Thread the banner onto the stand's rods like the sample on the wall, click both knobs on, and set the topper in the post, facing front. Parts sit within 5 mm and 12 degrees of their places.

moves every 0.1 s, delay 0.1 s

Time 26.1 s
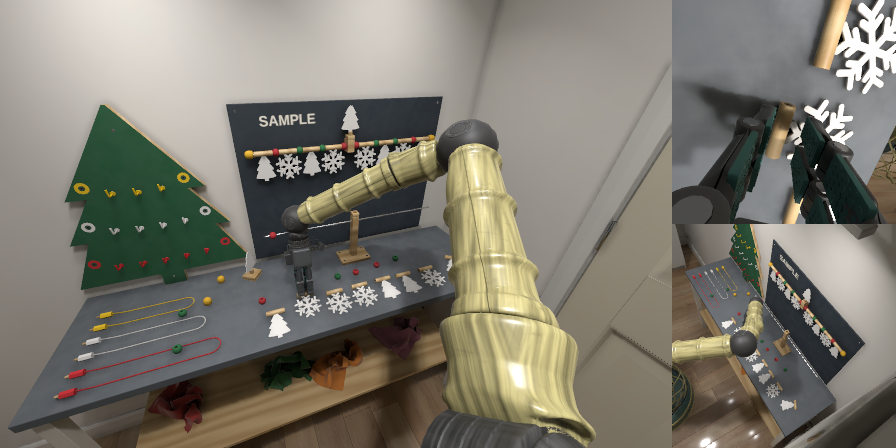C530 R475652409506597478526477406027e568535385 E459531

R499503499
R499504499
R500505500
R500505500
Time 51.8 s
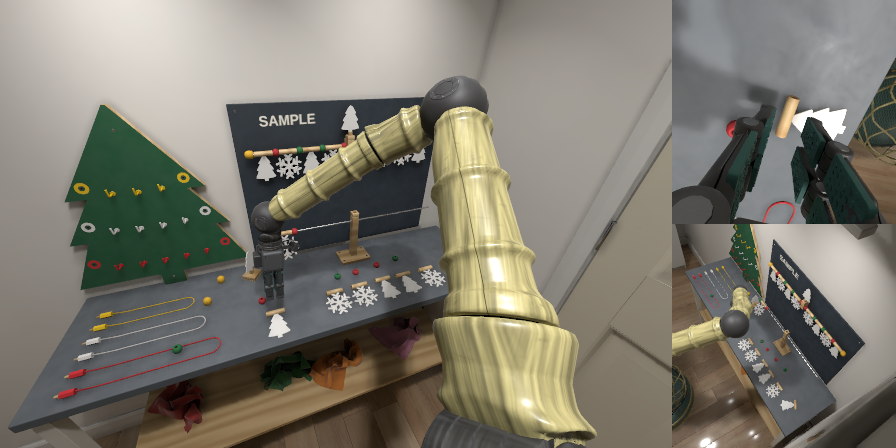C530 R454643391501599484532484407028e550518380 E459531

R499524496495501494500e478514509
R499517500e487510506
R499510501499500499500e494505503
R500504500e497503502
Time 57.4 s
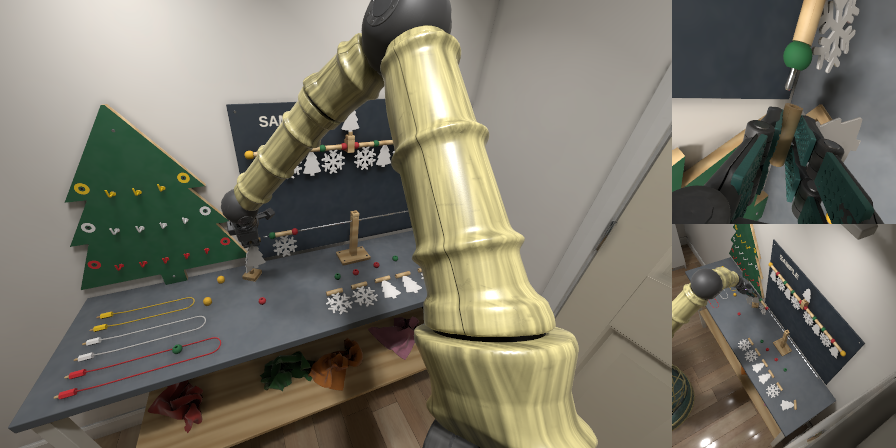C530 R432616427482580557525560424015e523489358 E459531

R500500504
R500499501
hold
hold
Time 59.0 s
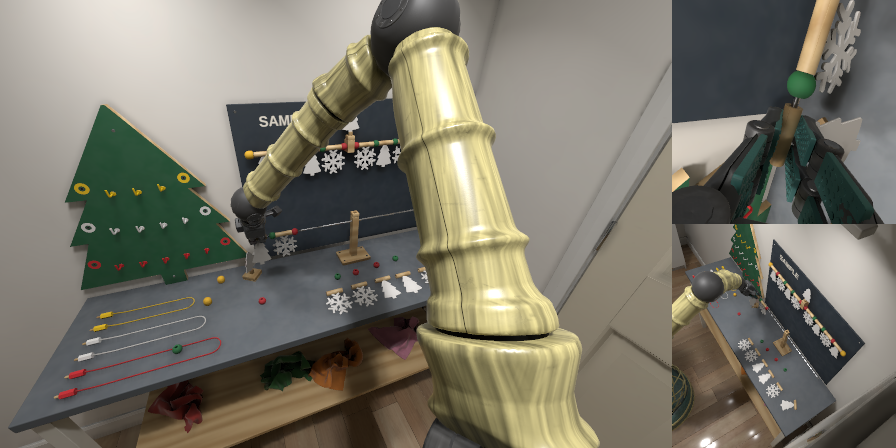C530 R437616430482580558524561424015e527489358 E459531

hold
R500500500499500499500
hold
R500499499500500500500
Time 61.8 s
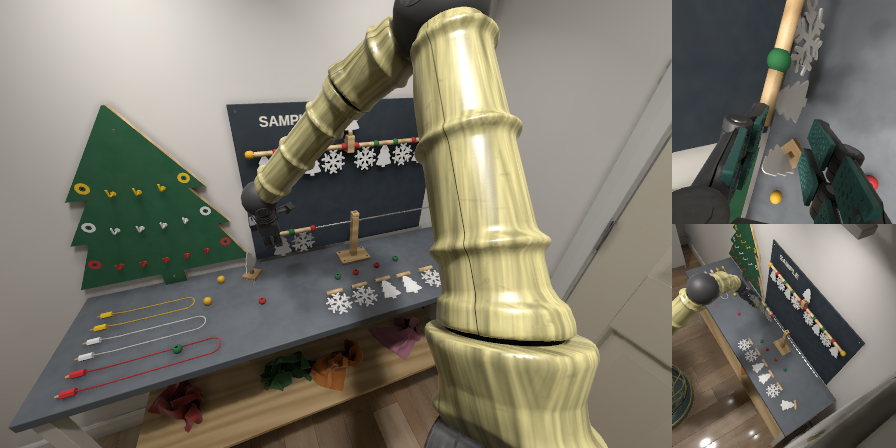C530 R447615422499585553526552418040e526484353 E459531

R466516456493510483500e433508493
R464517455492510482500e432515494
R464517456492510482500e433520494
R465518456493511483500e435525494
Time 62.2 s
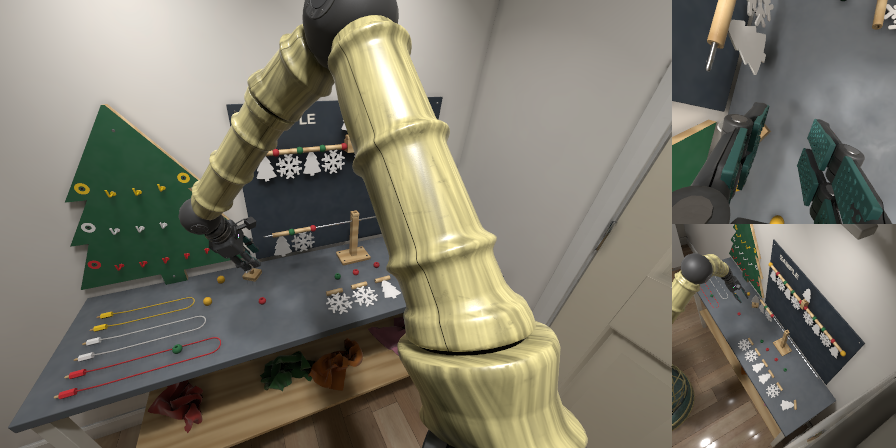C530 R432622403528586541524535410040e497489350 E459531

R465517456493511483500e437529493
R465517456493510482500e438533492
R464516456493510482500e440537491
R464517456493510483500e443541490
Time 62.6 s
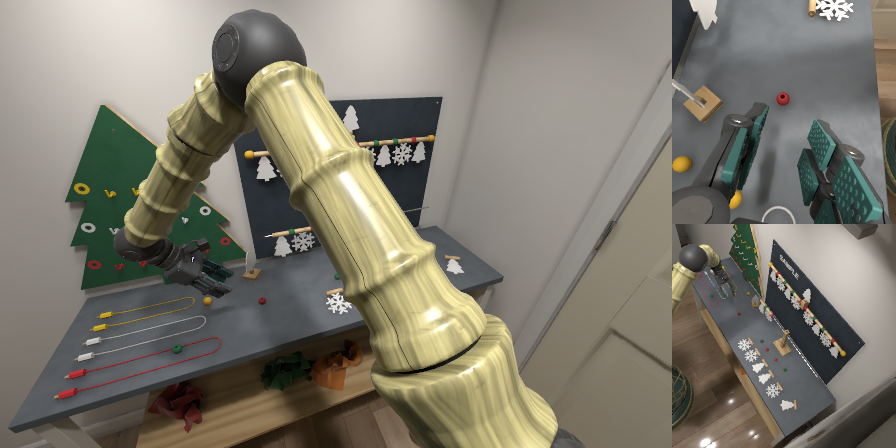C530 R416629384556579525516520403040e470503347 E459531

R465517456493510483500e446545488
R466517457493511483500e449549487
R467517460493510484500e453551487
R473520468494508486500e461549490
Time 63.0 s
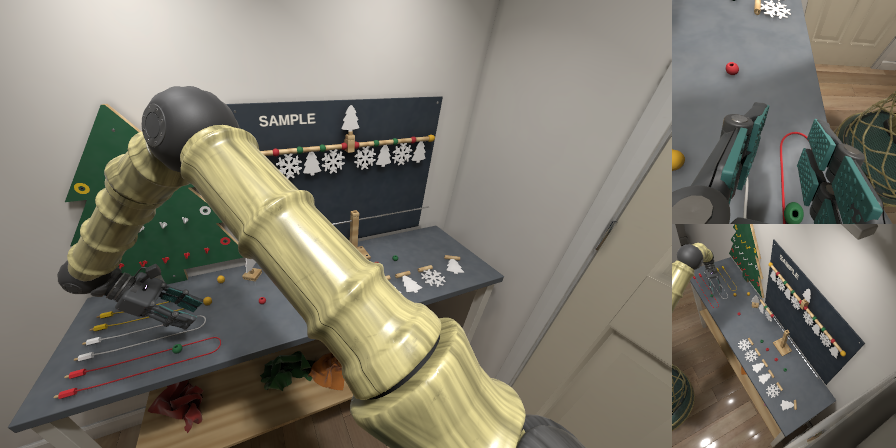C530 R400636365577564507504506400040e447524342 E459531

R479522478496507489500e469547494
R487523489498505492500
R494522498498503495500
R498516502
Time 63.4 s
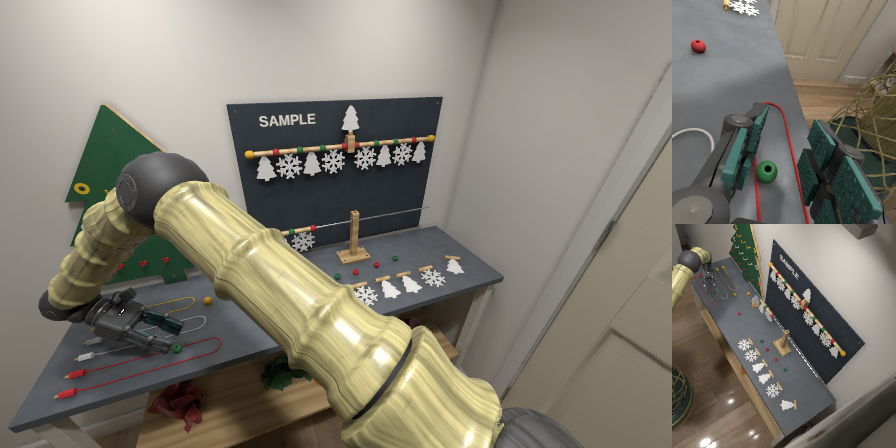C530 R394647359585553497497500400040e437541340 E459531

R499509502
R500504501
hold
R500500501500500500500
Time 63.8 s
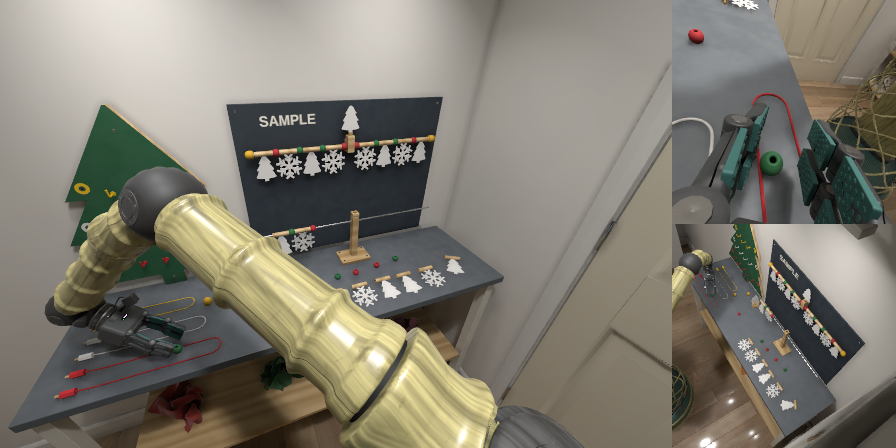C530 R393649359585553497497500400040e436544340 E459531

hold
hold
hold
R501501500
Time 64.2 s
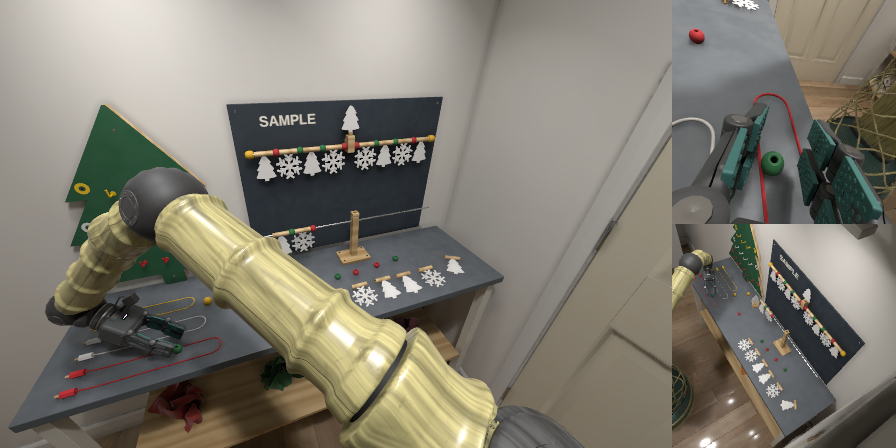C530 R393649360585553497497500400040e436544340 E459531

R501503501
R502503502
R502503501
R501504500
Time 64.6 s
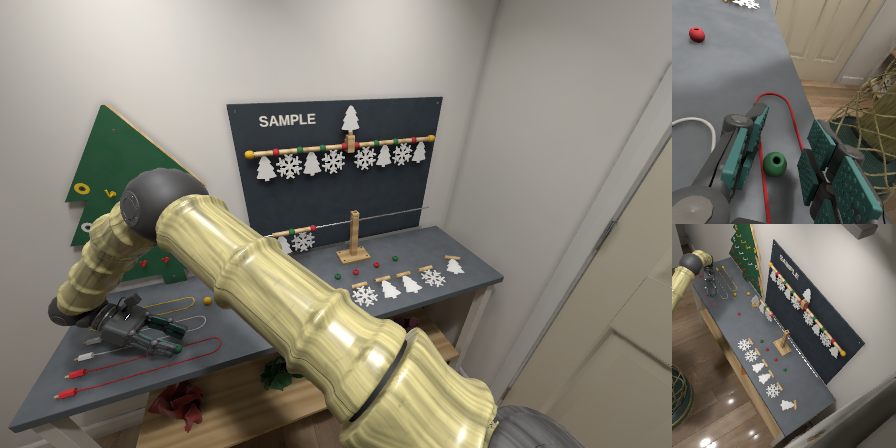C530 R394650360585553497496500400040e436545341 E459531

R500504500
R499504500
R500505500
R500505500
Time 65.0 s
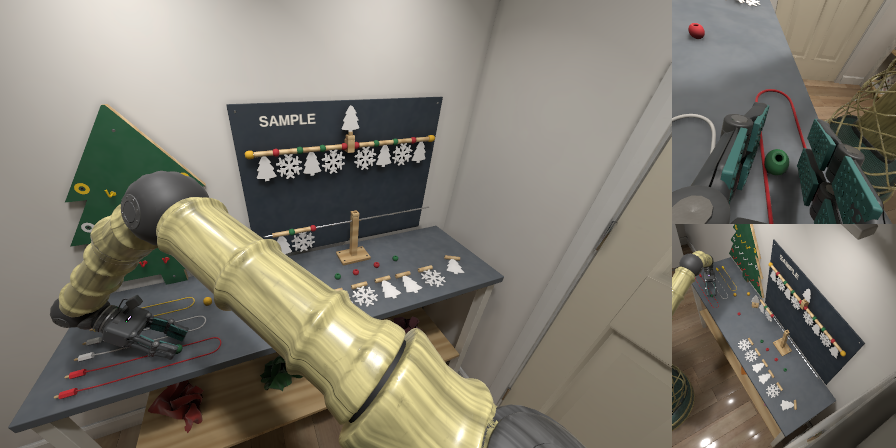C530 R394653360585553497497500400040e435546341 E459531

R500504500
R500504499
R500504499
R500504500
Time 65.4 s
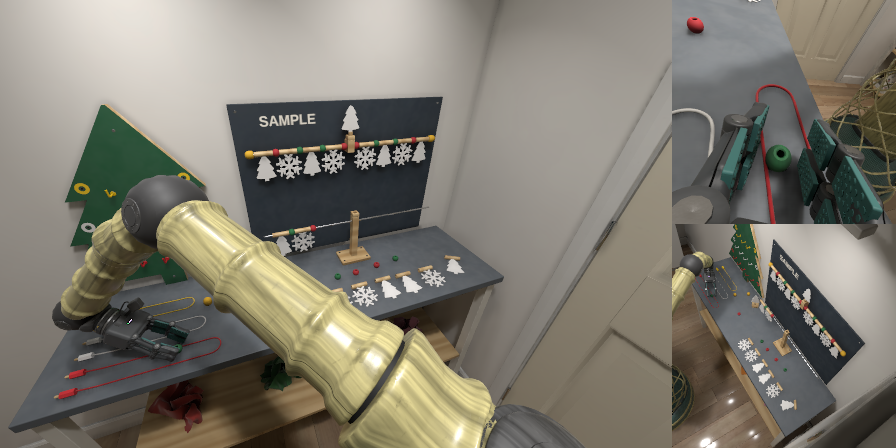C530 R394654360585553497497500400040e435548341 E459531

R500500500
hold
hold
hold
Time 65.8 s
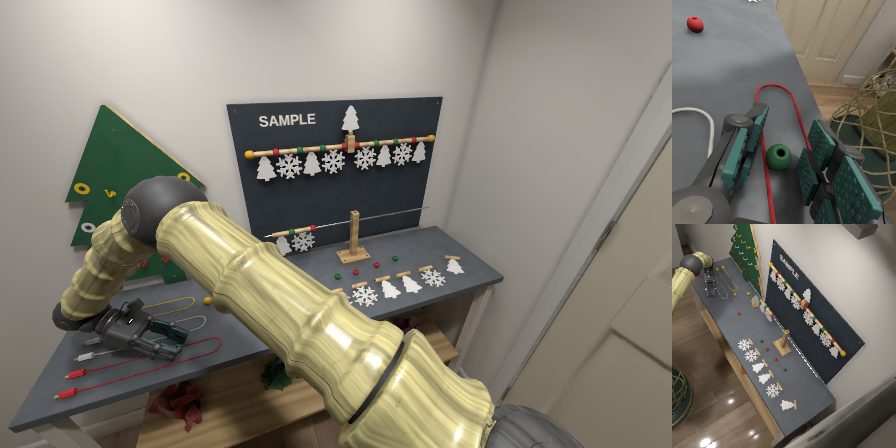C530 R394654360585553497496500400040e435548341 E459531

hold
hold
R500500500500500500480
hold
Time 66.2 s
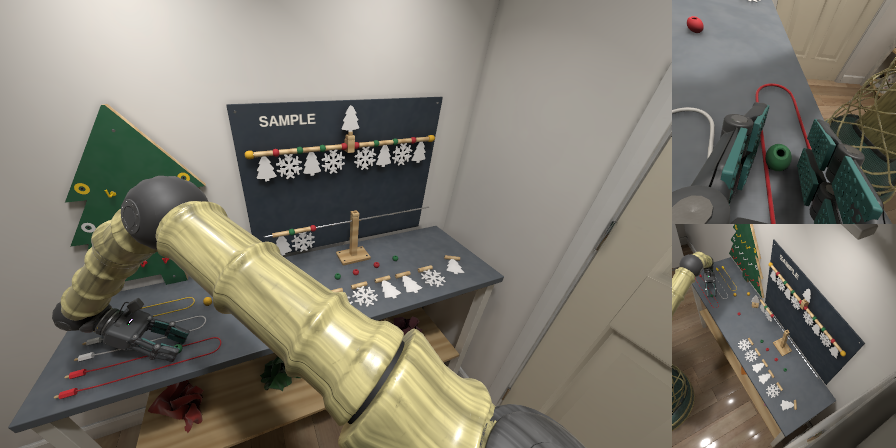C530 R394654360585553497496500400040e435548341 E459531

hold
hold
R501499500
R501496500
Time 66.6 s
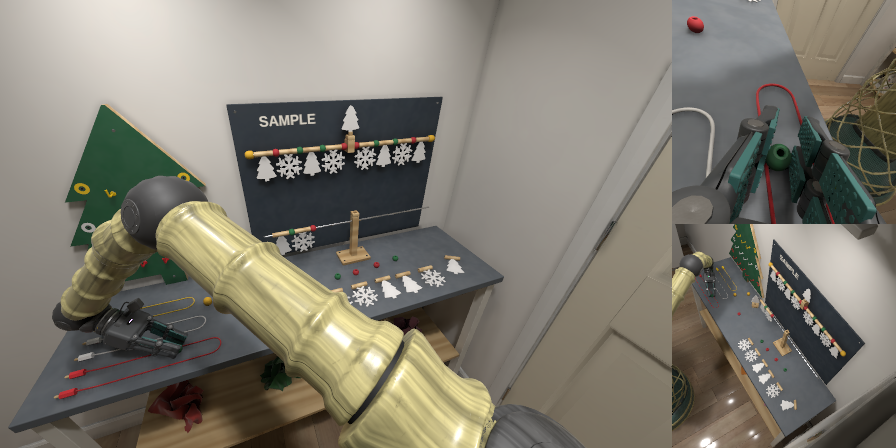C530 R394654360585553497497500400022e435547341 E459531

R500492500500500500497
R500485500
R500478500
R500476500
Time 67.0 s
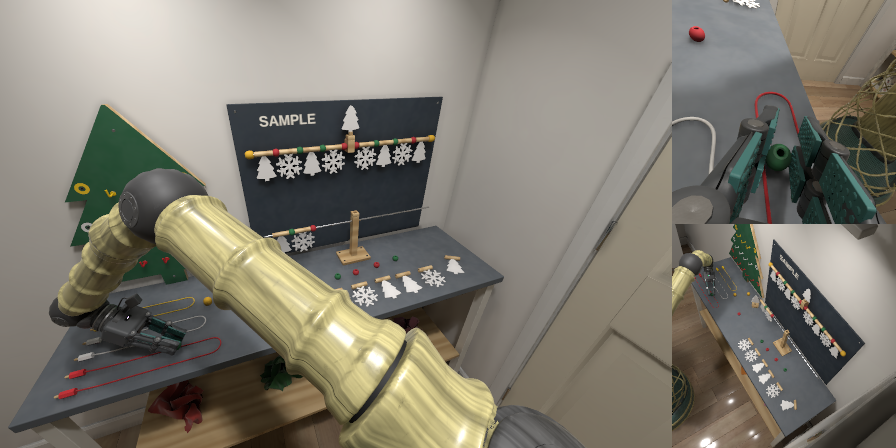C530 R394648360585553497497500400022e436543340 E459531

R500478499
R500487499
R499495500
hold
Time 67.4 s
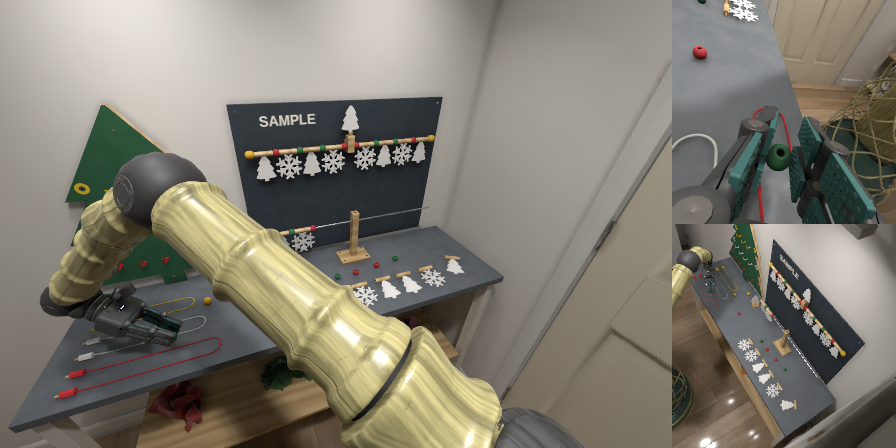C530 R394642360585553497497500400022e437538339 E459531

R500500500
hold
hold
hold
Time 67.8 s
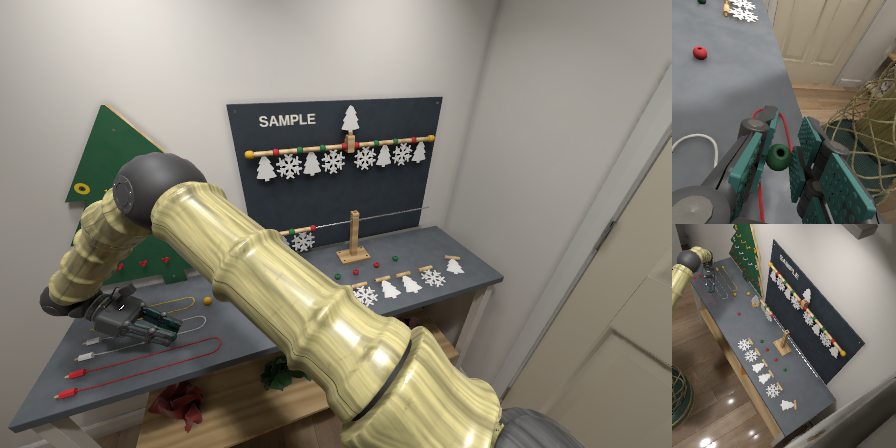C530 R394642360585553497497500400022e437538339 E459531

R501500500
hold
hold
hold
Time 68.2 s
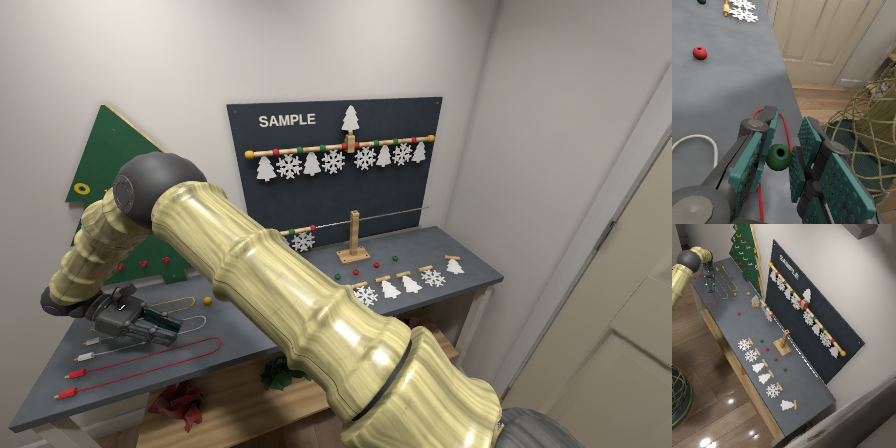C530 R394642360585553497497500400022e437538339 E459531

R503498505501499503500
R507495511501497507500
R513490519502494513500e527466513
R518487527503491519500
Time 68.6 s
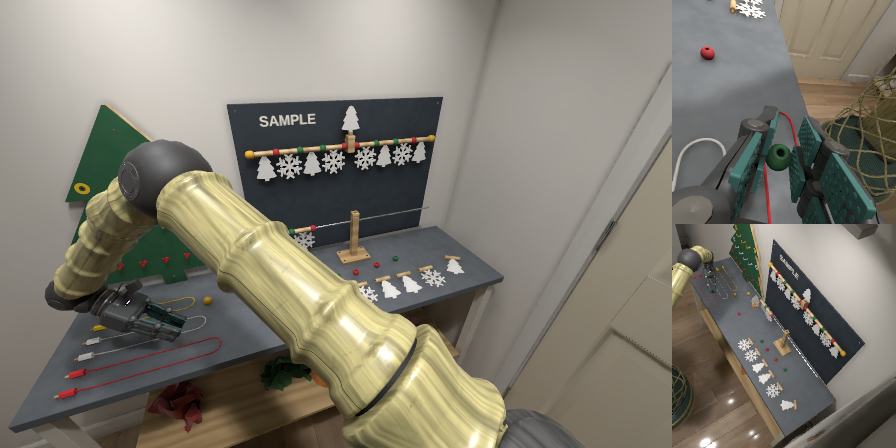C530 R397640365579562502502502400022e444530342 E459531

R522484534503490523500
R524482536503489526500
R524482536504488526500e567448519
R524482536504488526500
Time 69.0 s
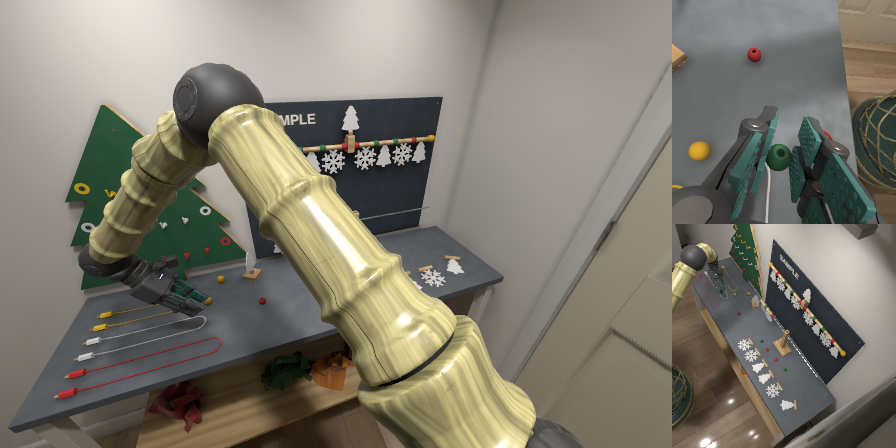C530 R408633380550585518516512402022e469507349 E459531

R523482535503489525500
R522482534503489524500
R521483533504489523500e572478516
R521484533504490523500
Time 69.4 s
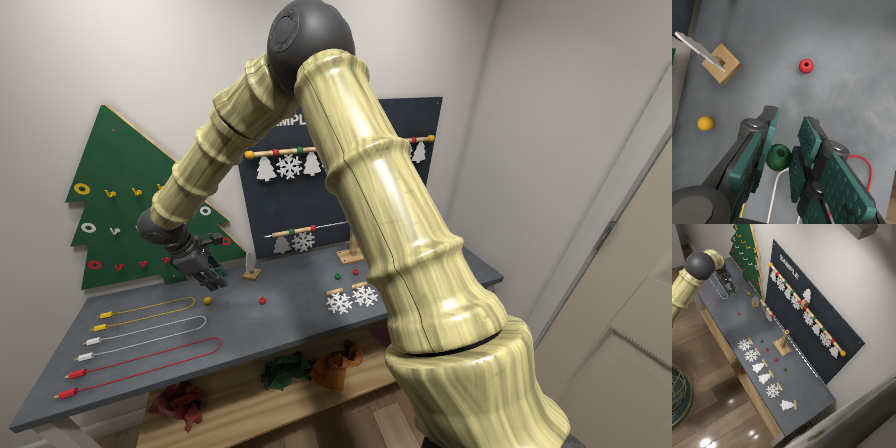C530 R418625395512595529527525407022e500493356 E459531

R521484532503490523500
R521484531503490522500
R520484530503490521500e569503513
R519485529503491520500e567510514
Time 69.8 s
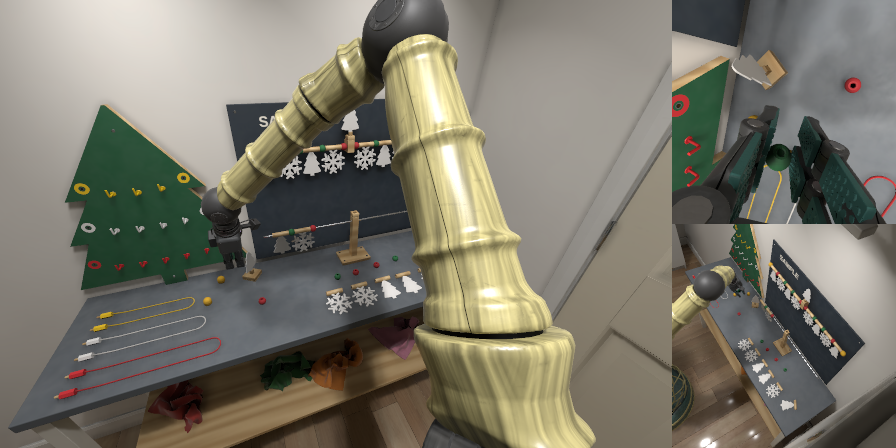C530 R427618409475591533530540413022e531491361 E459531

R518487528503492519500e563515514
R517489526503492518500e559520513
R515490525503492516500e555525513
R514493525502493515500e552531515
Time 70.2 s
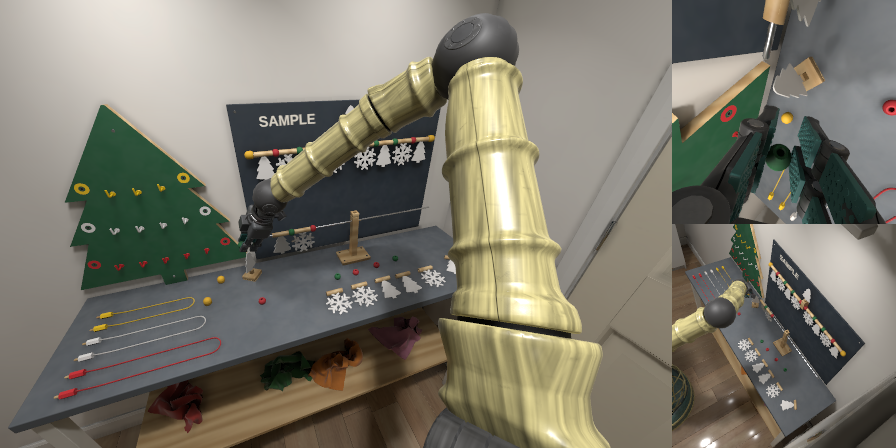C530 R435613420447579532528552419022e558500367 E459531

R512500525502495512500e542534516
R509508524501496509500e531534515
R505513519501498505500e515526512
R502514514501499502500e503516509
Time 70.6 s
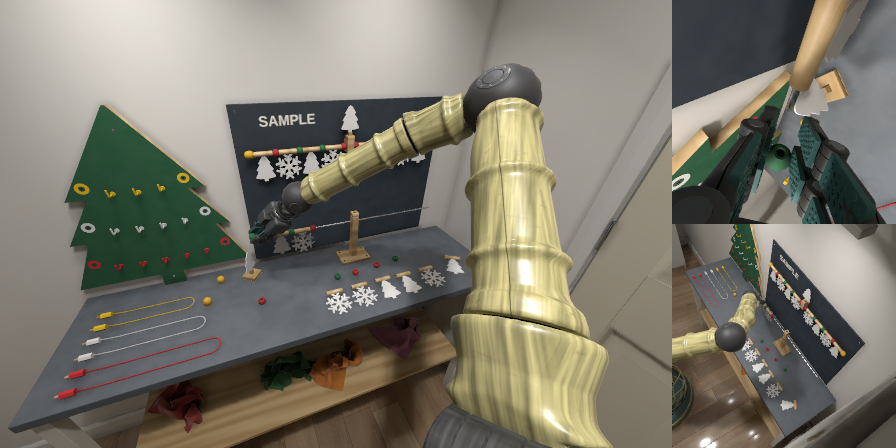C530 R439616430435570530525557422022e572514373 E459531

R500511508e498508506
R500507505e497504503
R500503503e498501501
Re499500500
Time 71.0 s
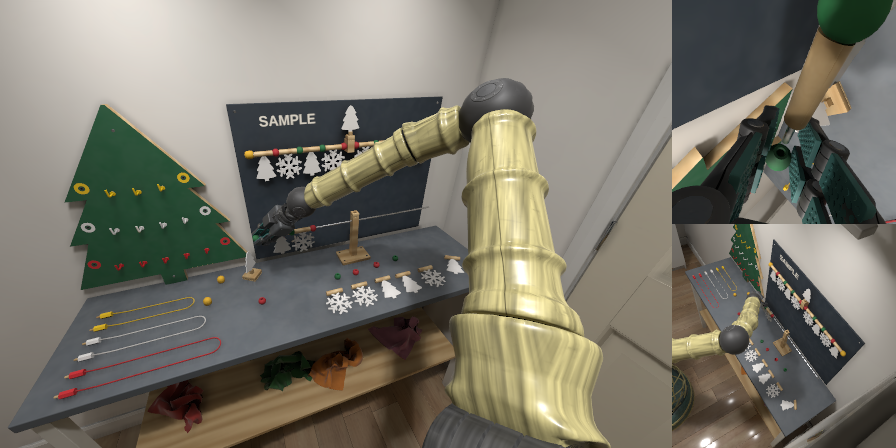C530 R440619433435570530526557422022e571517375 E459531

hold
hold
R500500499
hold
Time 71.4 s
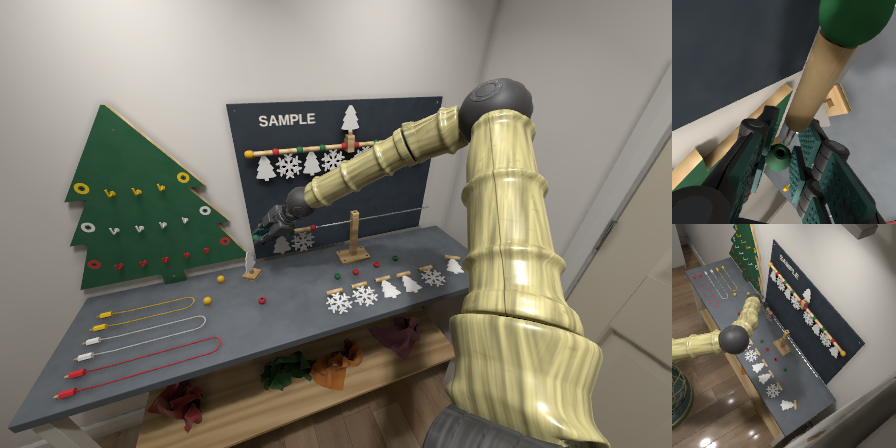C530 R440619433435570530526557422022e571517375 E459531

hold
R502499500
R504499501
R505500502
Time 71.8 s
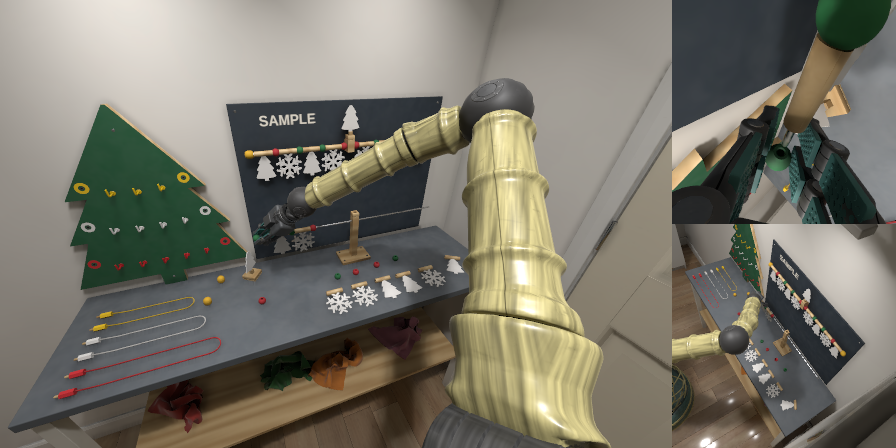C530 R441619434435570530526557422022e573517375 E459531

R505500502
R505500501
R505499501
R505499501
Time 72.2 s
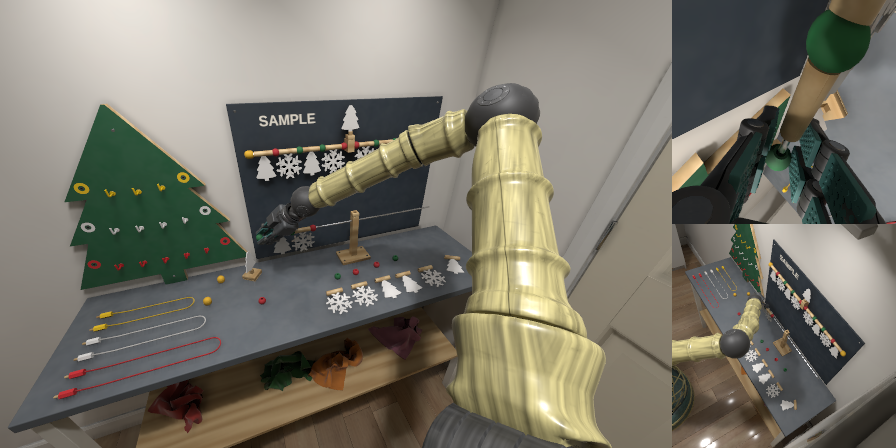C530 R443619434435570530526557422022e576519375 E459531

R504500501
R504500501
R505499501
R505499501500501500500
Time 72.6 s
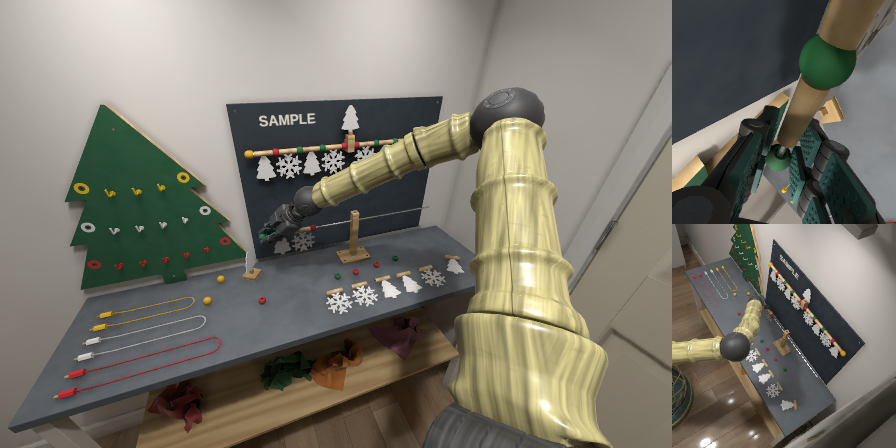C530 R445619435435570530525557422022e579521375 E459531

R505500501
R502499501500500500500
hold
R500500500
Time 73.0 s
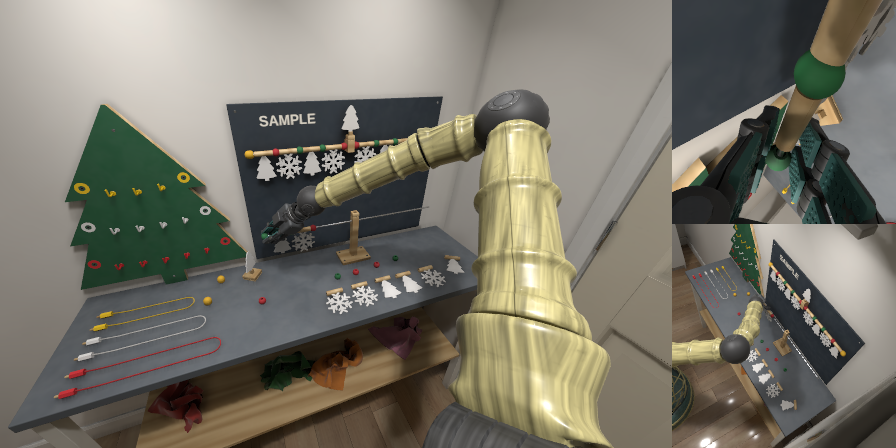C530 R447619436435569530525557422022e580521374 E459531

hold
hold
hold
R507500502
